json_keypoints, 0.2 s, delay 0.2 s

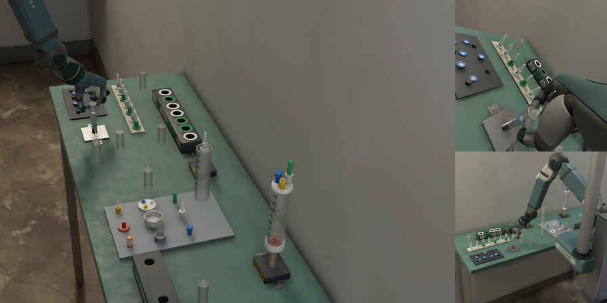R 500 285 87, 2 1 -100, 85 52 2, 8, tips 18 31 107, 18 62 108, 6 45 63. Base. Camera 497 -1267 980, 21 81 -56, 98 -21 6
{"arm": {"points": [496.9, 283.5, 206.8, 488.0, 277.4, 86.5, 511.5, 291.8, 87.2], "thumb": [17.8, 30.5, 106.6], "index": [17.8, 61.7, 108.2], "middle": [6.5, 44.5, 63.4]}, "base": [0.0, 0.0, 0.000]}

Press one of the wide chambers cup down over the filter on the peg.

{"arm": {"points": [497.0, 283.4, 180.4, 488.9, 277.7, 60.2, 511.1, 291.2, 60.8], "thumb": [17.8, 30.5, 106.1], "index": [17.8, 61.2, 107.7], "middle": [6.4, 44.5, 63.7]}}
